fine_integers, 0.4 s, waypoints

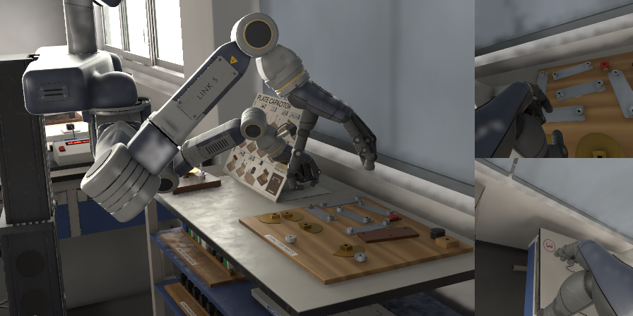R 401 -492 359, 0 0 -100, 97 -26 0, 96, tips 15 -12 123, 21 106 124, 4 106 125, -13 107 122, -28 104 102. L 584 212 95, 16 -26 -95, -85 -52 -1, 17, tips 17 -24 106, 17 -70 108, 6 -43 74, -10 -40 66, -22 -39 59. Base. Camera 22 -1565 651, 20 95 -24, 97 -22 -5
40101,-49168,35880,24908,19124,-42,9600,1496,-1207,12305,2111,10567,12423,396,10634,12532,-1254,10670,12162,-2814,10437,10222,58354,21216,9501,25869,-14569,4031,1744,1729,-2418,10607,1733,-6994,10755,616,-4332,7389,-1002,-4004,6591,-2167,-3907,5950,0,0,0

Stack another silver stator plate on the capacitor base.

40120,-49226,35865,24904,19124,-39,9600,1492,-1200,12307,2112,10562,12425,393,10631,12533,-1256,10666,12164,-2815,10434,10224,64171,9368,5249,25564,-14889,3955,1687,1725,-2414,10606,1753,-6968,10771,618,-4332,7400,-1006,-3995,6583,-2145,-3911,5960,1,2,3
